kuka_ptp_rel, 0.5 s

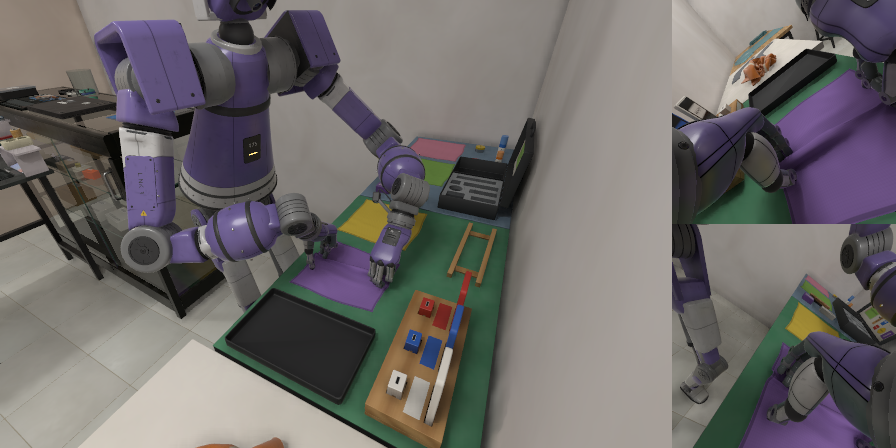R joints 28 24 -46 117 52 -79 -49, 253 21 815, 0 2 -100, -22 98 2, 41, tips 14 8 124, 24 71 126, 6 57 126, -10 41 66. L joints 51 36 -54 97 68 -58 -38, 424 59 814, 0 -1 -100, -22 97 -1, 18, tips 15 -25 123, 23 -58 125, 6 -57 125, -10 -40 66. Torso joints 481. Base. Camera 738 -425 1351, -57 61 -55, 73 68 -2

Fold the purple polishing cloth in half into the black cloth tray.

R: PTP_REL {A1 0.03, A2 -0.12, A3 -0.10, A4 0.04, A5 -0.18, A6 -0.07, A7 0.15}
R: GRIP(2.3)
R: SET_thumb({thumb_x 1.9, thumb_y 26.6, thumb_z -3.4})
R: SET_index({index_x -0.8, index_y -12.3, index_z -3.2})
R: SET_middle({middle_x -1.0, middle_y -8.0, middle_z -4.9})
R: SET_ring({ring_x 0.0, ring_y 0.0, ring_z -2.9})
L: PTP_REL {A1 -0.07, A2 0.16, A3 0.06, A4 0.11, A5 0.11, A6 0.06, A7 -0.09}
L: GRIP(17.6)
L: SET_index({index_x 0.6, index_y 9.3, index_z 0.5})
L: SET_middle({middle_x 0.1, middle_y 0.4, middle_z 0.0})
